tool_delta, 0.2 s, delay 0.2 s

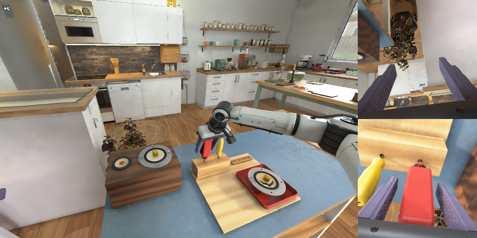R 128 441 549, -12 93 35, -95 0 -32, 72. L -446 291 189, -20 64 74, -97 0 -26, 80. Base. Camera 598, 0 45 89, 100 0 0

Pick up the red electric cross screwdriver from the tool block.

R500500501500500500460 L500500500 B500500500
